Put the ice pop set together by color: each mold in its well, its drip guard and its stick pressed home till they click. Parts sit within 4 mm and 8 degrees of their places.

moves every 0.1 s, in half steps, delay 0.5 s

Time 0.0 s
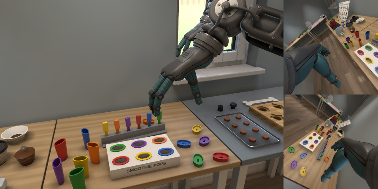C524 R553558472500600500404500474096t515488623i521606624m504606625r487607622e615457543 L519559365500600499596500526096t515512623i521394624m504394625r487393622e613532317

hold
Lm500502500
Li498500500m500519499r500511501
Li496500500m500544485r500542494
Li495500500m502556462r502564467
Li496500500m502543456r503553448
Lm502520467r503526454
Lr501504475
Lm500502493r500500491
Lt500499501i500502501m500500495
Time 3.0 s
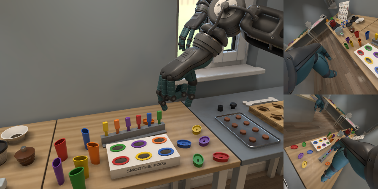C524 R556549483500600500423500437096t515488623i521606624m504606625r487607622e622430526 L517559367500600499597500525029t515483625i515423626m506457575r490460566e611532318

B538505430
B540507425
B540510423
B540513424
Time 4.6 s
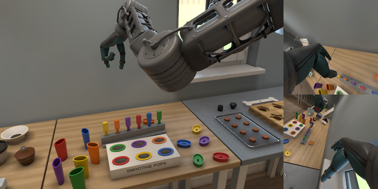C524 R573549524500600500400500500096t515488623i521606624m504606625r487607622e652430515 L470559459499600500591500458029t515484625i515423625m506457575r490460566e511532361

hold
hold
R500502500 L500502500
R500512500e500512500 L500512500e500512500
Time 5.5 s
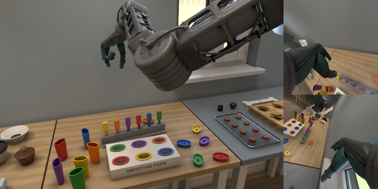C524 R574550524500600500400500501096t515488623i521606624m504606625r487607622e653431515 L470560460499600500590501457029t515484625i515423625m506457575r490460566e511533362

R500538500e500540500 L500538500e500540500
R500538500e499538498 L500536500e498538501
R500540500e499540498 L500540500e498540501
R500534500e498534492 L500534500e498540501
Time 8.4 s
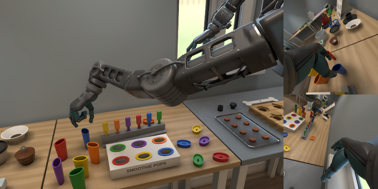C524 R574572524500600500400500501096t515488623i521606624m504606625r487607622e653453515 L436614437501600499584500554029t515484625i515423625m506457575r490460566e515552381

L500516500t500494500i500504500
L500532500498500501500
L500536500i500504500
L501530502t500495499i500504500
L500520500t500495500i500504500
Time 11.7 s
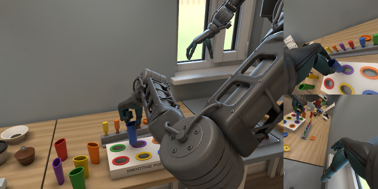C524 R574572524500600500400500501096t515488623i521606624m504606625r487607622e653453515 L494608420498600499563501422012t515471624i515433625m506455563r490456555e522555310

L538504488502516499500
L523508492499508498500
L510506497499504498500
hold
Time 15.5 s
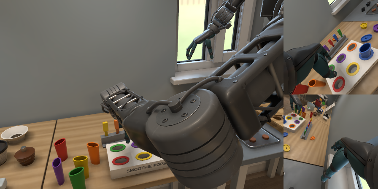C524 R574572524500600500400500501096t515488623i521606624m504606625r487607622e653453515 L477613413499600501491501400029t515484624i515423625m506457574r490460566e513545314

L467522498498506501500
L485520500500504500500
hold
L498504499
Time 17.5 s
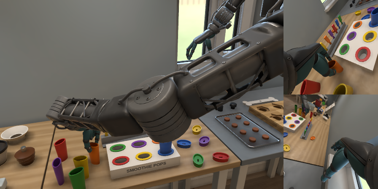C524 R574572524500600500400500501096t515488623i521606624m504606625r487607622e653453515 L450624414499600499468499405017t515476625i515431625m506457574r490460566e507550341

L500496500t501489497i502511497m500500497r500500497
L500474500i502511497e494486485
L502448501t501488497i502512497m500500497r500500497e492476471
L526430506500494500500m500500497r500500497
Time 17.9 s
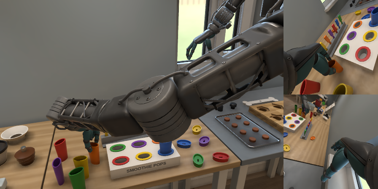C524 R574572524500600500400500501096t515488623i521606624m504606625r487607622e653453515 L450624414498600499468499405014t515474625i515434626m506457574r490460566e507550341

L558430516500484500500i501511497m500500497
L588456523500476500500m500500497r500500497
L607484530500472500500
L618498534501468498500m500500497r500499497
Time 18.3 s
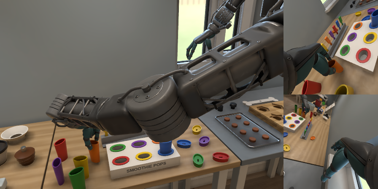C524 R574572524500600500400500501096t515488623i521606624m504606625r487607622e653453515 L450619414498600499468499405012t515473624i516435625m506457571r490460563e506548338

L618498534501466498500
L616500532502466499500m500500497r500499498
L614500535502468499500
L607500532501472498500
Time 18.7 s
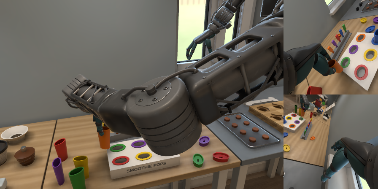C524 R574572524500600500400500501096t515488623i521606624m504606625r487607622e653453515 L467609418497600498483498401012t515473624i515435625m506456568r490460559e509545322

L594500527501476498500m500499498r500499499
L578500523500480500500e509524510
L563502519500486500500
L538504513500492500500
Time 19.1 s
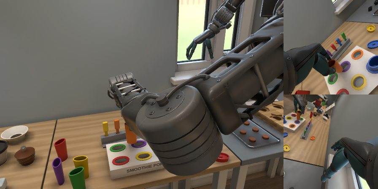C524 R574572524500600500400500501096t515488623i521606624m504606625r487607622e653453515 L492609426497600499508499400012t515473624i515435625m507456564r490459557e513546315

L522508507
L509508502
hold
L500500500
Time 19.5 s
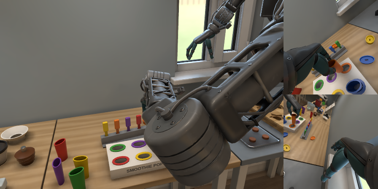C524 R574572524500600500400500501096t515488623i521606624m504606625r487607622e653453515 L510609431498600499523500403013t515473624i515435625m507455563r490458556e515552317

hold
hold
hold
L500506500
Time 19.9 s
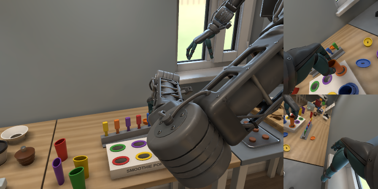C524 R574572524500600500400500501096t515488623i521606624m504606625r487607622e653453515 L513610432498600499524500403013t515473624i515435625m507455563r490458556e516554318

L502514499502498499500
L502528499
L499540498
L500542500
L500536500
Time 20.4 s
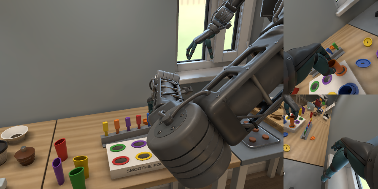C524 R574572524500600500400500501096t515488623i521606624m504606625r487607622e653453515 L513611432498600499524500403013t515473624i515435625m507455563r490458556e516554318

L500524500501500502500
L500514500
hold
hold
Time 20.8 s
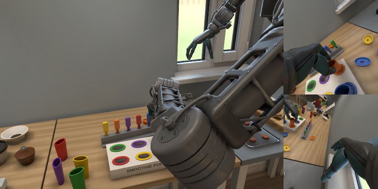C524 R574572524500600500400500501096t515488623i521606624m504606625r487607622e653453515 L513618432498600500525500403013t515473624i515435625m507455563r490458556e518556318

hold
L500500500t500494499i501506499
L500498500t499500500i500501500
Lt500502500i500498500
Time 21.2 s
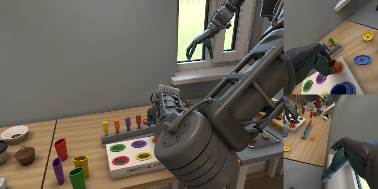C524 R574572524500600500400500501096t515488623i521606624m504606625r487607622e653453515 L513622432498600500525501403013t515473624i515435625m507455563r490458556e519558319

Lt500504500i500496500
L500496500t500510500i500489500m500501503r500501502
L498488501m500501506r500501505
L495470497t500506500i500493500r500501506
L486456493499494498500i500498500m500500506r500501506
L451464478498482499500m500500506r500501505
L416480464500470500500r500501504
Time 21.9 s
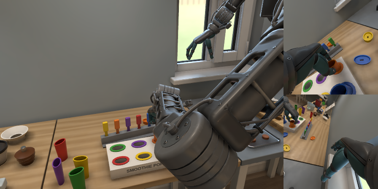C524 R574572524500600500400500501096t515488623i521606624m504606625r487607622e653453515 L513621432498600500525501403017t515476624i515431626m507455563r490458556e519558318

L399492454500460500500m500500503
L399498454500454500500e501484481
L402500457498450501500
L402500457498448501500
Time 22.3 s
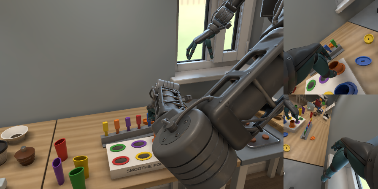C524 R574572524500600500400500501096t515488623i521606624m504606625r487607622e653453515 L510615431498600500528501404029t515483624i515423626m507457570r490459563e518555316

L406502456500446500500
L408500456500444500500
L408500458499444502500
L407500460499446502500
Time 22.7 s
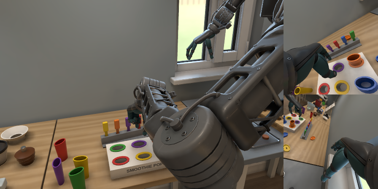C524 R574572524500600500400500501096t515488623i521606624m504606625r487607622e653453515 L489613421498600499556500417029t515483624i515423626m507457574r490460566e518551312

L407500458500446500500
L406498456500446500500e485504531
L404498457498448501500e480500536
L404500457499452502500e481500540
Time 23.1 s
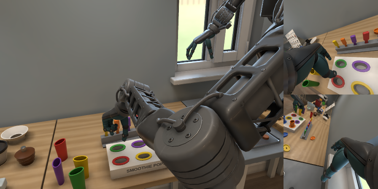C524 R574572524500600500400500501096t515488623i521606624m504606625r487607622e653453515 L468613411499600499585500447029t515483624i515423626m507457574r490460566e518553313

L409502459501458502500
L420504463500464500500
L434508469498474501500
L451516478499482502500
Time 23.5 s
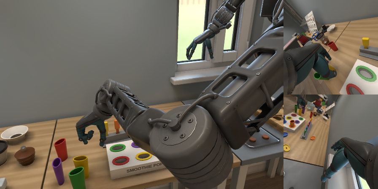C524 R574572524500600500400500501096t515488623i521606624m504606625r487607622e653453515 L448613402500600499599500486029t515483624i515423626m507457574r490460566e515554320

L470520487501488502500
L486518493
L496510499500498500500
L500504500
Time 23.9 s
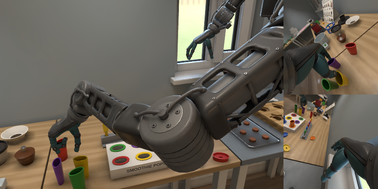C524 R574572524500600500400500501096t515488623i521606624m504606625r487607622e653453515 L429613393501600499599499516029t515483624i515423626m507457574r490460566e512554329

hold
hold
hold
L500512500499500502500t500495500i500506500
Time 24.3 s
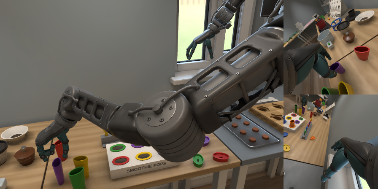C524 R574572524500600500400500501096t515488623i521606624m504606625r487607622e653453515 L423617390500600499597500523029t515483624i515423626m507457574r490460566e511554332

L500524500
L502530499t500495500i500506500
L502524499t500496500i500506500
L500516500t500496500i500506500
L501510502t500496500i500506500
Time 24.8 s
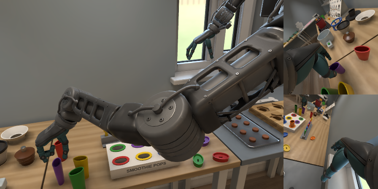C524 R574572524500600500400500501096t515488623i521606624m504606625r487607622e653453515 L423617391500600499597500523029t515483624i515423626m507457574r490460566e511555333

Lt500496500i500507500
Lt500495500i500507500
Lt500497500i500504499
Lt501493498i501507497m500500499r500500499
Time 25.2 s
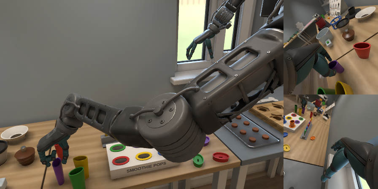C524 R574572524500600500400500501096t515488623i521606624m504606625r487607622e653453515 L424623390500600498597501523018t515477624i515432626m507457574r490460566e512556334

Lt501488497i502511496m500500497r500500497
L500496500i502511496
L500474500500504500500t501487497i502512497m500500497r500500497
L500446500500508500500m500500497r500500497
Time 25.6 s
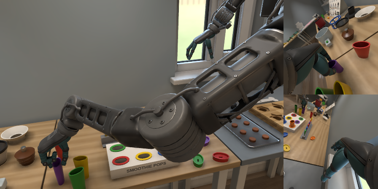C524 R574572524500600500400500501096t515488623i521606624m504606625r487607622e653453515 L423624391499600498597501523014t515475625i515435627m507457574r490460566e512557334

L505416503500520500500m500500497e491468457
L515400509500532500500m500500497r500500497e492460446
L534402518500540500500e498464445
L555418529500546500500m500500497r500499497e505472447
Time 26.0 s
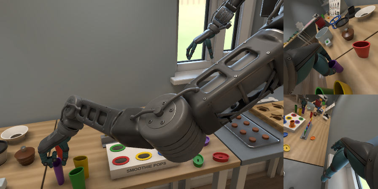C524 R574572524500600500400500501096t515488623i521606624m504606625r487607622e653453515 L424623391500600498597501523013t515475624i515436625m507456571r490460563e512556333

L576452540500550500500e510482452
L588482545499552498500e514490459
L594500550501554498500m500499497r500499498e514494467
L593500548501554498500
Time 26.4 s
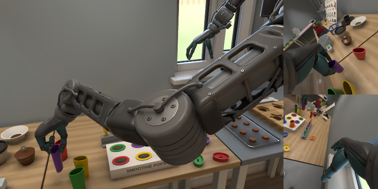C524 R574572524500600500400500501096t515488623i521606624m504606625r487607622e653453515 L426604392499600498600501505013t515474624i515436626m507456568r490460560e511549323

L593502548499554498500
L593502548499554498500r500498499
L591500549499554498500
L591500549499554498500
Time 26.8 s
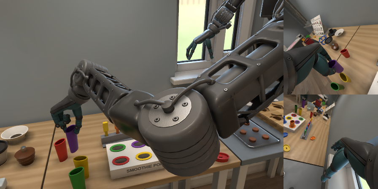C524 R574572524500600500400500501096t515488623i521606624m504606625r487607622e653453515 L445596402498600498593501463013t515474624i515436626m507456565r490459557e514546314

L594502552501552498500
L594506550502548499500
L583522543500542500500
L567540534499534498500
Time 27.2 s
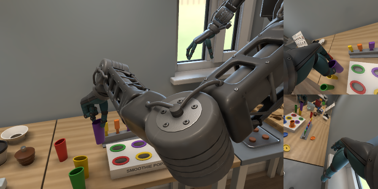C524 R574572524500600500400500501096t515488623i521606624m504606625r487607622e653453515 L463596411498600498574500433014t515474624i515436626m507455563r490457555e515546311

L543550524499526498500e500514515
L524552512500518500500
L507542504502512499500
L502530501
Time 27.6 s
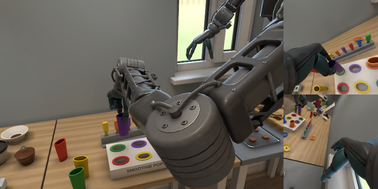C524 R574572524500600500400500501096t515488623i521606624m504606625r487607622e653453515 L483597422497600499544500410014t515474624i515436626m507455563r490456555e515548313

L500514500500502500500
hold
hold
hold
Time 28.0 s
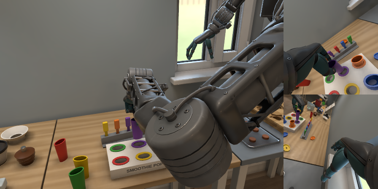C524 R574572524500600500400500501096t515488623i521606624m504606625r487607622e653453515 L492609427498600499526500403014t515474624i515436626m507455563r490456555e516551315

hold
L500504500500502500500
L500512500498504501500
L500526500
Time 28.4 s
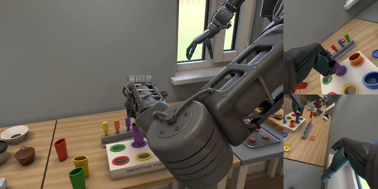C524 R574572524500600500400500501096t515488623i521606624m504606625r487607622e653453515 L492610427498600499525500403014t515474624i515436626m507455563r490456555e516552316

L500538500500502500500
L500540500
L500534500
L500524500501500502500
L500514500
L500506500
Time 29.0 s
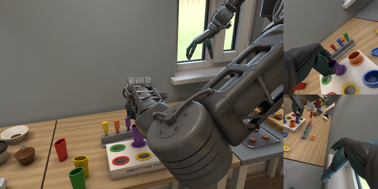C524 R574572524500600500400500501096t515488623i521606624m504606625r487607622e653453515 L492614427498600498523499403014t515474624i515436626m507455563r490456555e516553317

hold
hold
L502500499t501491498i501509498
L502498499t500497499i500503499
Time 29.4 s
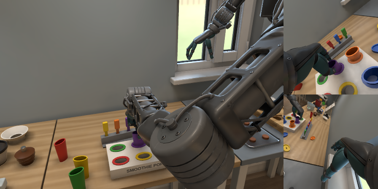C524 R574572524500600500400500501096t515488623i521606624m504606625r487607622e653453515 L492621427497600499522499403014t515474624i515436626m507455563r490456555e517555317

Lt500501500i500499500
Lt500503500i500497500
L498496501t500505500i500495500
L498488501t500511500i500487500m500501505r500502504
L497470497t500507500i500489500m500502507r500501505
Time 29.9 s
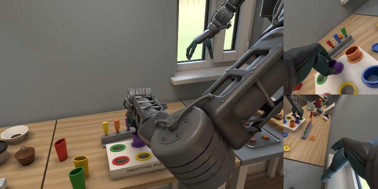C524 R574572524500600500400500501096t515488623i521606624m504606625r487607622e653453515 L492621427497600499522499403014t515474624i515436626m507455563r490456555e517555317

L489458488500496500500t500504500i500493500m499501509r500503508
L461464462500492500500r500502507
L432478437499486498500t500499500m500499504r500501505
L418492422499480498500m500500502r500500503
